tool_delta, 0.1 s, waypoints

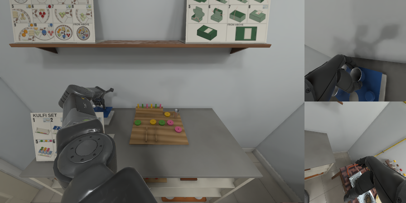R 428 76 -40, 0 100 0, 77 0 64, 96, tips 15 -12 123, 21 106 124, 4 106 125, -13 107 122, -28 104 102. L -444 565 713, 0 100 0, 71 0 -71, 38, tips 15 -19 124, 24 -72 126, 6 -72 125, -10 -42 57, -21 -41 52. Base. Head 50 35. Camera 664, 0 58 81, 100 0 0

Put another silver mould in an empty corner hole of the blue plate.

R500500500500500500500 L500500500500500499502t500500500i500499500m500499500r500500500l500500500 B500500500 E496496
